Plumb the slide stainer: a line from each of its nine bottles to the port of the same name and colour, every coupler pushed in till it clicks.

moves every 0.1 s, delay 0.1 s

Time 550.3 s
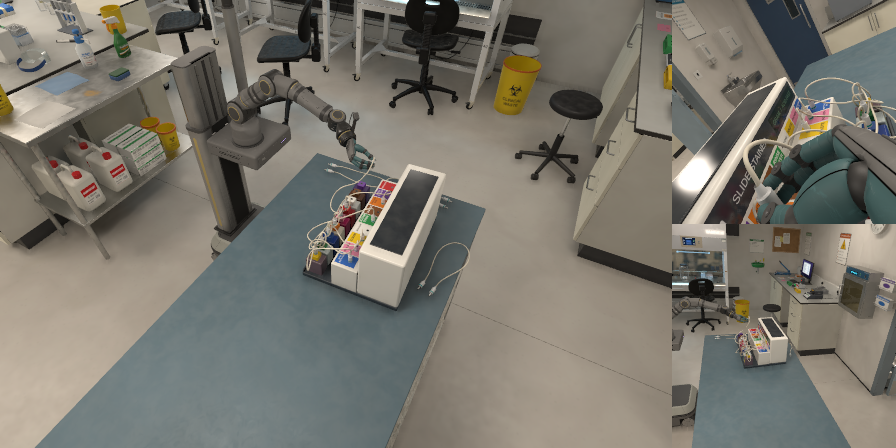C546 R528717532589528463458514410008t513529604i521549605m506549605e434688619

R525505507488489497500
R521504506490491497500
R519508504492492498500e513516500
R519513502493493498500
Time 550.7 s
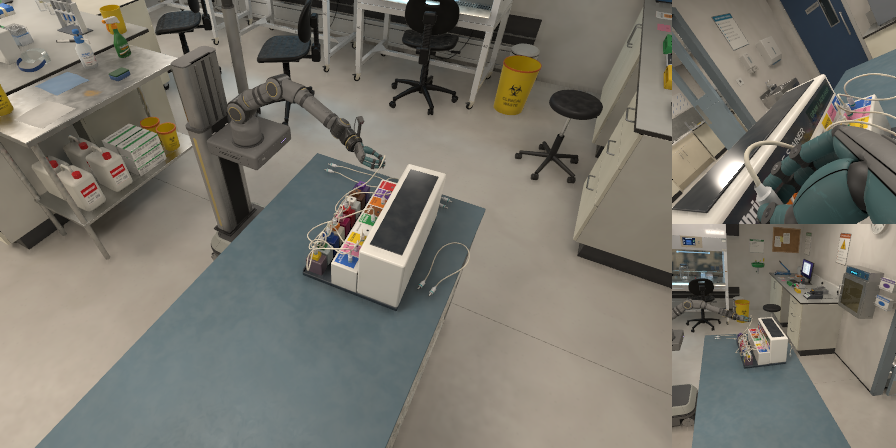C546 R537719535593521471470503405008t513529604i521549605m506549605e440693621

R519522499495494498500
R519532496
R517537494498498499500
R514537494t503516494i497490496
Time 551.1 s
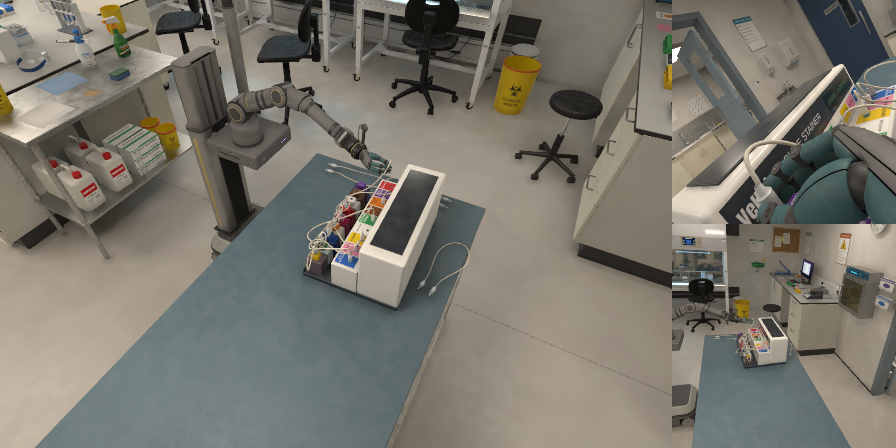C546 R542724535595518476476499403008t513529604i521549605m506549605e444700619

R509531495
R505523496
R503514498t502511496i499493497m499495498
R501507499
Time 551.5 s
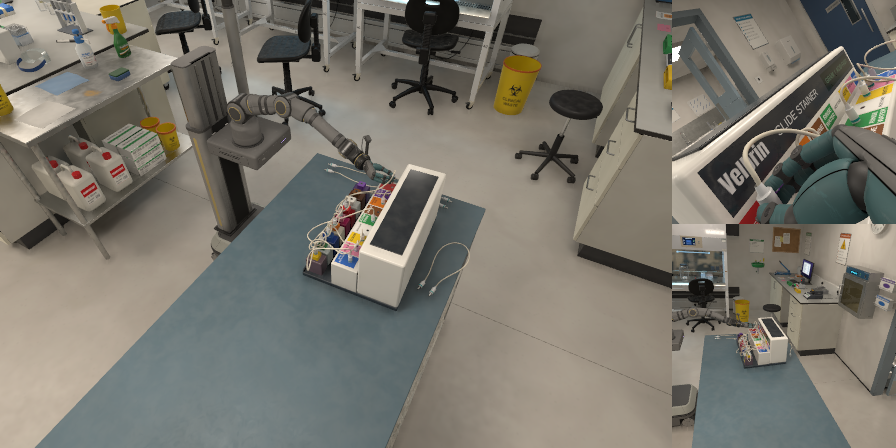C546 R546736533596518476476498403008t513529604i519549605m506549605e447710616

Ri499493498
hold
hold
hold
